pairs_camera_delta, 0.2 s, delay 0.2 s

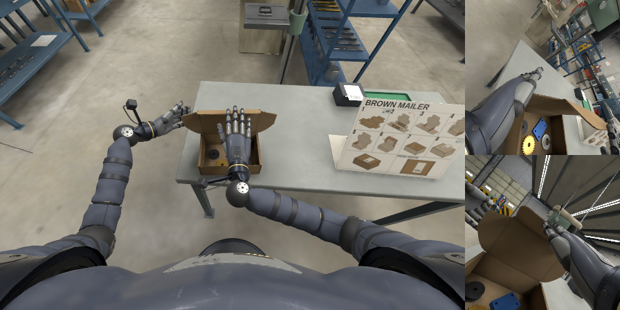R -1 -52 636, -1 -28 96, -2 -96 -28, 33, tips 55 104 75, 26 147 92, 4 157 98, -18 148 93, -40 123 85. L -153 -126 678, 98 5 18, 11 63 -77, 28, tips 56 -104 74, 26 -140 101, 5 -153 103, -18 -145 97, -39 -121 88. Base. Head 0 59. Camera 1503, 0 -52 -85

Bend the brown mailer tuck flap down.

R: position x=+1 y=+19 z=+47 rotation rx=+0.2 ry=+0.3 rz=-0.1 grip=-8 thumb thumb_x=+0 thumb_y=+0 thumb_z=+0 index index_x=+1 index_y=-11 index_z=+12 middle middle_x=+0 middle_y=-7 middle_z=+7 ring ring_x=+1 ring_y=-9 ring_z=+10 | L: position x=+0 y=-1 z=+3 rotation rx=-0.2 ry=+0.0 rz=+0.0 grip=+1 thumb thumb_x=+0 thumb_y=+0 thumb_z=+0 index index_x=+0 index_y=-3 index_z=-4 middle middle_x=+0 middle_y=+0 middle_z=+0 little little_x=+0 little_y=-3 little_z=-4 | base forward=+0 left=+0 turn_left=+0.0 | head pan=-0.1 tilt=+0.0
